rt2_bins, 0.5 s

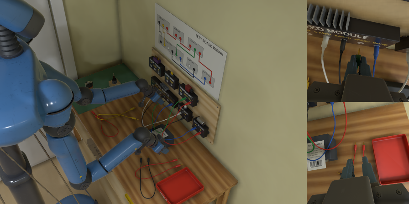R 537 -207 179, 57 1 -82, 1 -100 0, 22. L 739 129 143, 57 0 -82, 0 -100 0, 10. Base. Camera -58 -1029 1437, 40 62 -68, 84 -54 0

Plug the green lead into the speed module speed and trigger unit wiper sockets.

0 124 123 123 128 127 127 195 128 128 128 128 128 128 255 128 128 128
